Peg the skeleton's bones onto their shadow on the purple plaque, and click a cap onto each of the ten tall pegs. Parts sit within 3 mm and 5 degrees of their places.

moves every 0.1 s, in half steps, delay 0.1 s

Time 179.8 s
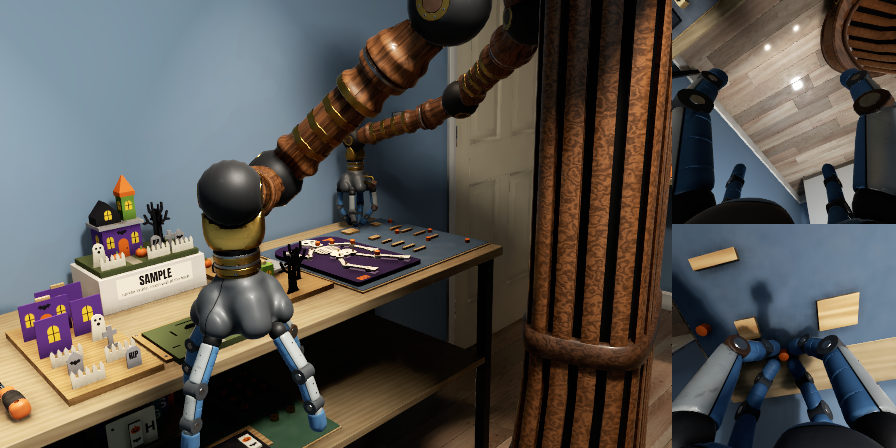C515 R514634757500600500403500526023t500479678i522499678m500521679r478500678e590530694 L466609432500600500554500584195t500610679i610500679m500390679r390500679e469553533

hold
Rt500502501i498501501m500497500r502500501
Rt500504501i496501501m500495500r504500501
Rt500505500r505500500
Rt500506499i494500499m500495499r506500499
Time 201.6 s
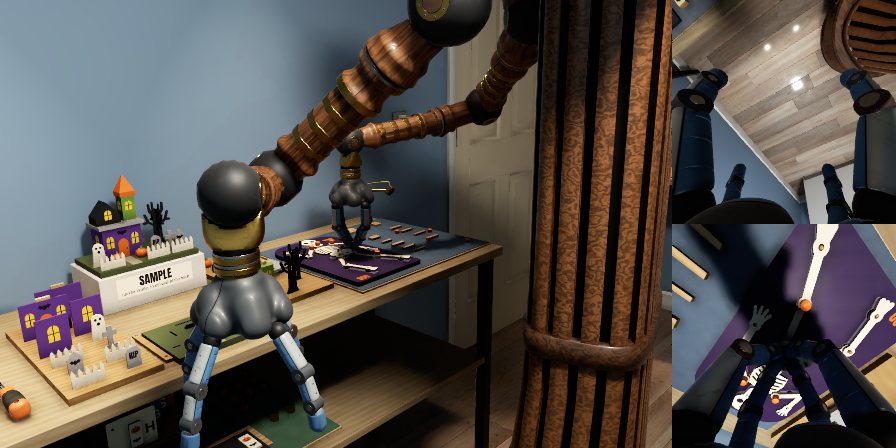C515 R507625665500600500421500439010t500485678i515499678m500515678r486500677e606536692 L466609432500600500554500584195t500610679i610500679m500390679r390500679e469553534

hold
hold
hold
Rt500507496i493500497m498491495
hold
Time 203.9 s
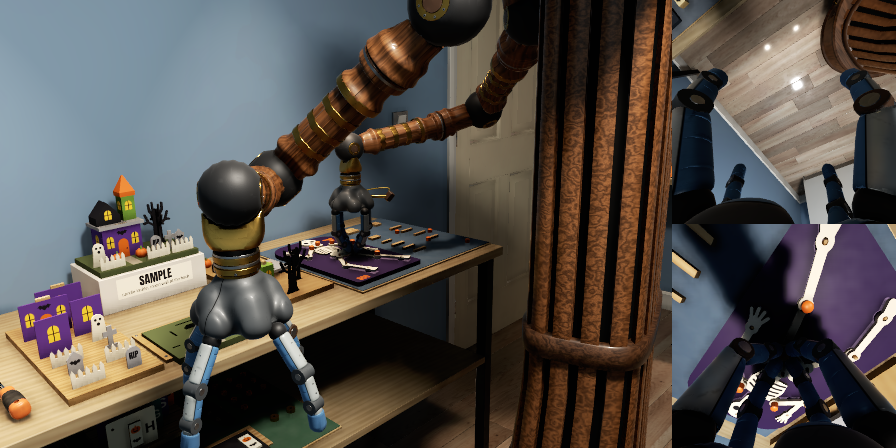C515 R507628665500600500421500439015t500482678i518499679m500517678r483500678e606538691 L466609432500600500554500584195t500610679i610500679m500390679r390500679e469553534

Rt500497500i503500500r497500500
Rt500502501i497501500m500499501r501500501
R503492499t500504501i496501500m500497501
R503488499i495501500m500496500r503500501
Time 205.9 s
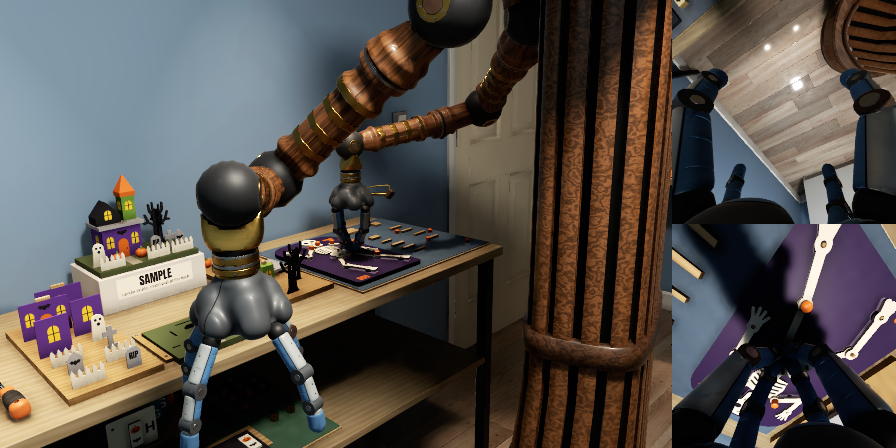C515 R507626665500600500421500439006t500488680i513500680m500514680r487500679e608536693 L465609432500600500554500584195t500610679i610500679m500390679r390500679e469553534

R581476524t500491499i509500499m500509499r491500500
R607486534m500507500r492500500
R621494541e615470498
R625498542r498500500e617464493
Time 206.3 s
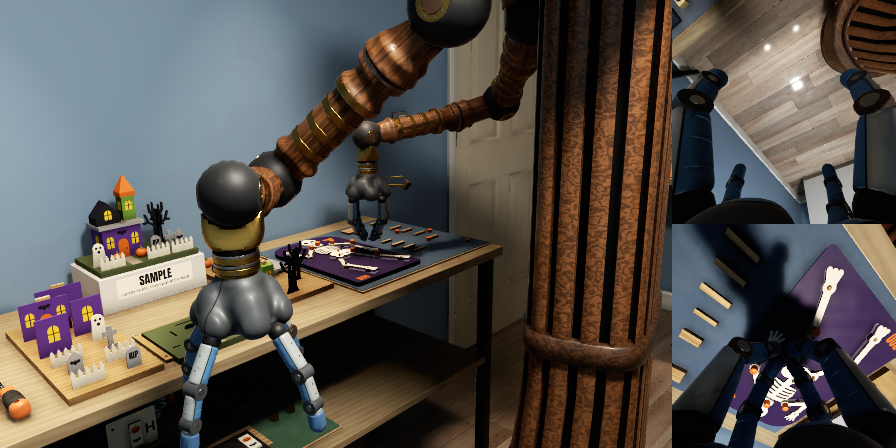C515 R530621672499600500421499439023t500479679i521500679m500521679r479500679e630531693 L466609432500600500554500584195t500610679i610500679m500390679r390500679e469553533

R623498541
R623500541
R623500541
R623502541
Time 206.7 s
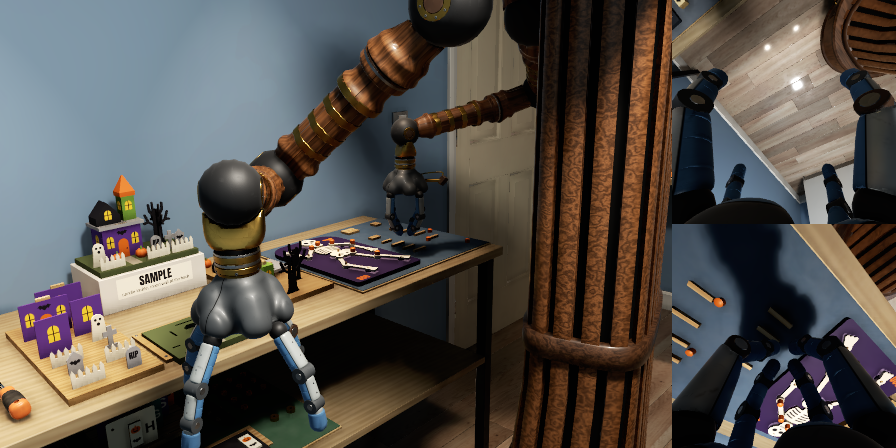C515 R557621682499600500421499439024t500478679i522500679m500522679r478500679e658522687 L466609432500600500554500584195t500610679i610500679m500390679r390500679e469553534

R622504539i499500500
R613506536
R601506533e561442477
R582508527e537428496
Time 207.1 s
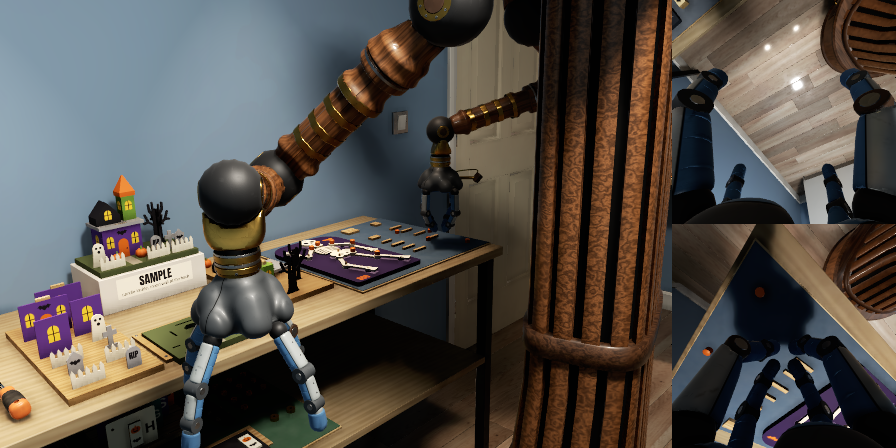C515 R582623690499600500421499439024t500478679i522500679m500522679r478500679e677512679 L466609432500600500554500584195t500610679i610500679m500390679r390500679e469553534

R563508520e517434506
R544508513e502446511
R532506511e502466507
R520504505
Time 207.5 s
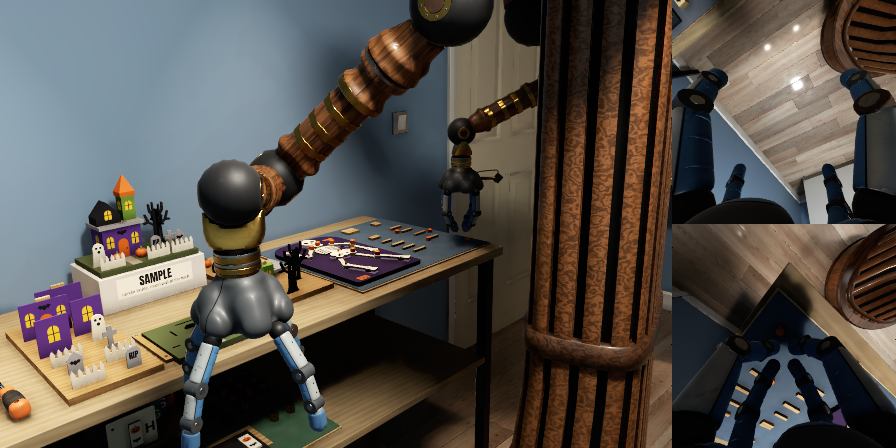C515 R592625693500600500421500439024t500478679i521500679m500522679r478500679e680500680 L466609432500600500554500584195t500610679i610500679m500390679r390500679e469553534

R511504500
hold
hold
hold
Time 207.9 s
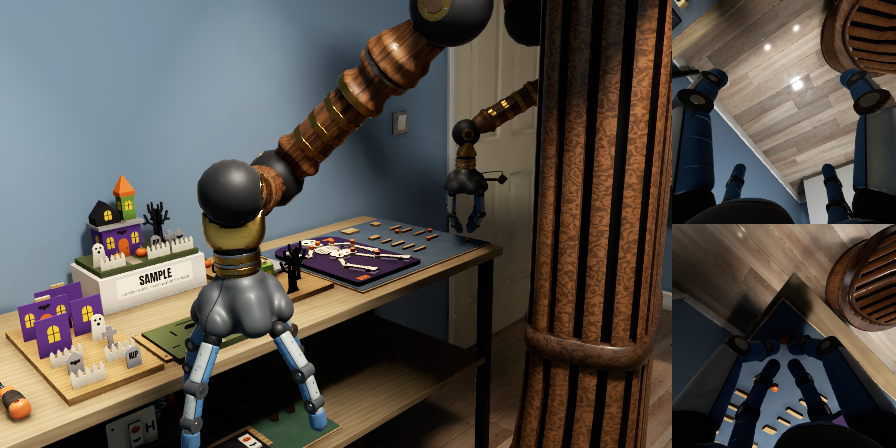C515 R594626694500600500421500439024t500478679i521500679m500522679r478500679e681500679 L466609432500600500554500584195t500610679i610500679m500390679r390500679e469553534

hold
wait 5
R508508494
R515518495
R512526496
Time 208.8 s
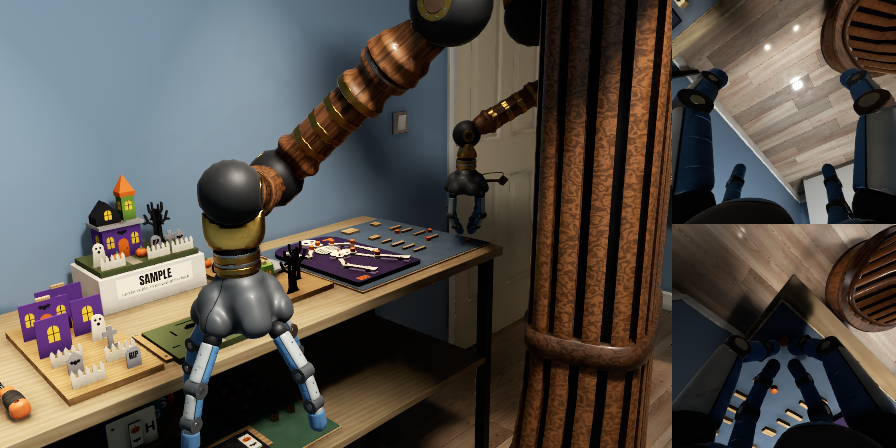C515 R595628694500600500421500439024t500478679i521500679m500522679r478500679e682501679 L466609432500600500554500584195t500610679i610500679m500390679r390500679e469553534

R507528498
R503526497
R501520496501500498500
R501512498
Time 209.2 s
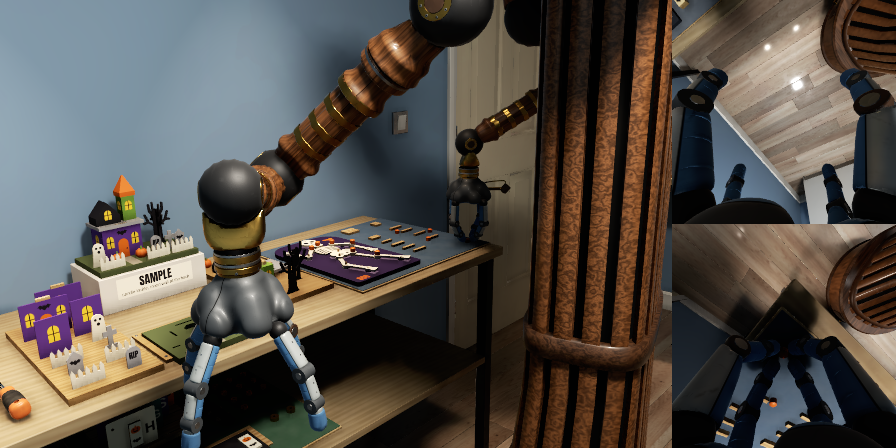C515 R596634693500600500421500439024t500478679i521500679m500522679r478500679e681505678 L466609432500600500554500584195t500610679i610500679m500390679r390500679e469553534

R501506498
hold
hold
Rt500505500i495500500m500495500r505500500
hold
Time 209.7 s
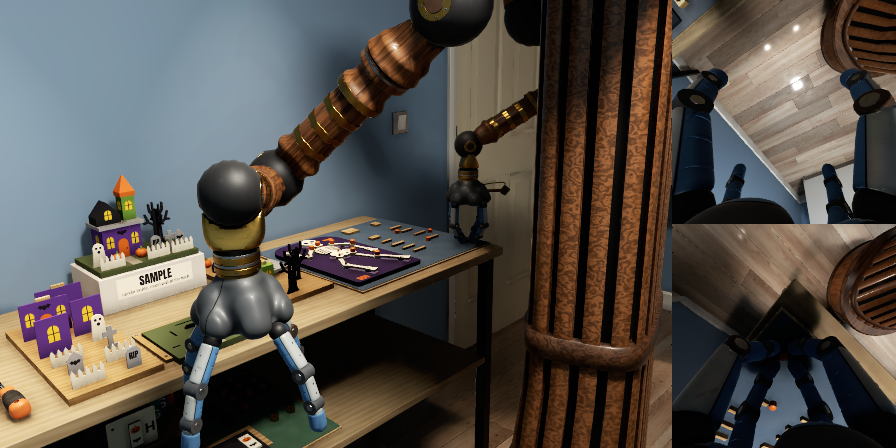C515 R596634693501600500421500439023t500479679i521500679m500521679r479500679e681505678 L466609432500600500554500584195t500610679i610500679m500390679r390500679e469553534

Rt500506500i495500500m500494500r505500500
Rt500505500i495500500m500494500r505500500
Rt500503498i496500498m500495497r504500498
Rt500506496i491500495m500490494r509500495
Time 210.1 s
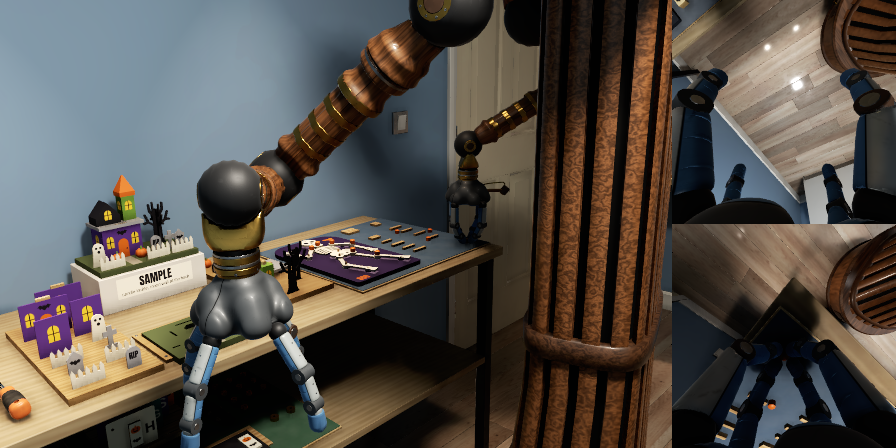C515 R595634693500600500421500439013t500485679i516500679m500518680r484500679e681505678 L466609432500600500554500584195t500610679i610500679m500390679r390500679e469553534

Rt500508495i488499493m500487493r512500493
Rm500489494
Rt500506497m500489495
hold
